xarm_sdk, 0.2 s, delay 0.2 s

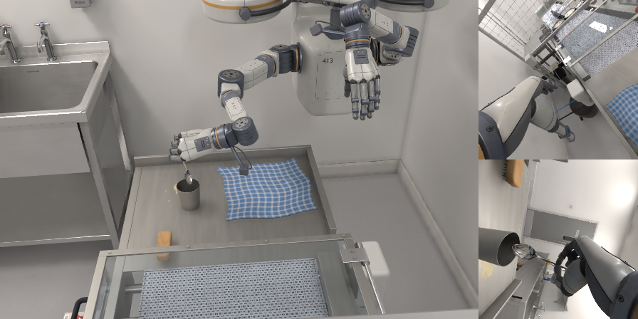R 471 -532 1072, -64 -62 -46, 64 -76 14, 0, tips 18 36 105, 19 52 107, 7 44 65, -10 42 58, -22 41 53. L 528 -58 1226, 0 0 -100, -100 0 0, 96, tips 15 12 123, 21 -106 124, 4 -106 125, -13 -107 122, -28 -104 102. Camera 1611 -376 1837, -82 2 -58, 5 100 -5
right.set_servo_cartesian([470.7, -531.5, 1072.4, 163.5, 61.4, 25.5])
right.set_gripper_position(0)
right.move_thumb(18.0, 35.6, 105.5)
right.move_index(19.2, 51.9, 107.4)
right.move_middle(6.8, 44.1, 65.5)
right.move_ring(-10.4, 41.6, 57.8)
right.move_little(-21.7, 41.0, 52.7)
left.set_servo_cartesian([528.2, -58.1, 1226.4, 180.0, 0.0, -90.0])
left.set_gripper_position(850)
left.move_thumb(15.0, 12.0, 123.1)
left.move_index(21.1, -105.7, 124.2)
left.move_middle(4.0, -106.2, 125.3)
left.move_ring(-12.5, -106.9, 121.5)
left.move_little(-28.1, -104.4, 102.2)

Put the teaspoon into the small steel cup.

right.set_servo_cartesian([467.9, -534.1, 1025.2, 164.3, 61.5, 26.7])
right.move_thumb(18.1, 37.4, 104.6)
right.move_index(19.2, 50.9, 106.8)
right.move_middle(6.7, 44.0, 66.2)
right.move_ring(-10.6, 41.9, 57.5)
right.move_little(-21.2, 40.9, 52.7)
left.set_servo_cartesian([528.2, -58.4, 1226.3, 179.9, 0.0, -90.0])
